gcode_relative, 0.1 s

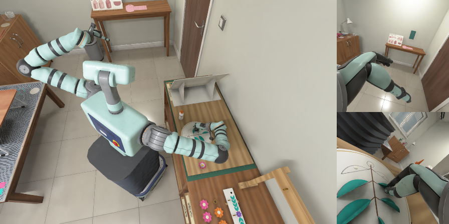R 383 -305 27, -7 27 -96, -12 95 28, 0, tips 13 32 105, 15 43 106, 6 37 56. L 329 387 539, 80 -17 -57, -21 -98 0, 81, tips 13 10 103, 18 -89 104, 3 -89 105. Base. Camera -171 -441 1065, 45 31 -83, 59 -81 1

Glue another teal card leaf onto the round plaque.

T1 G91 G1 X0.0 Y0.0 Z0.0 A0.0 B0.0 C0.0 S12.0
T1 M100 (thumb) 0.1 -5.0 -0.2
T1 M100 (index) -1.0 7.9 -0.7
T1 M100 (middle) 0.0 0.0 3.3
